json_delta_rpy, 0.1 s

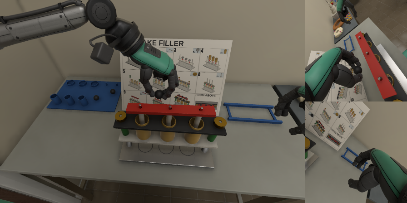R 387 -271 1012, -1 1 -100, 99 13 -1, 38, tips 15 20 124, 24 73 125, 7 73 125, -10 40 66, -21 39 60. L 404 58 1037, 0 0 -100, -15 99 0, 17, tips 15 -32 124, 24 -64 125, 6 -64 125, -10 -43 56, -22 -42 51. Base. Head 11 43. Camera 123 15 1321, 65 14 -75, 19 -98 -2

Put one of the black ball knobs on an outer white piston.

{"left": {"position": {"x": -5.6, "y": -19.9, "z": 11.1}, "rotation": {"roll": 0.0, "pitch": 0.2, "yaw": -2.6}, "grip": 0.03}}
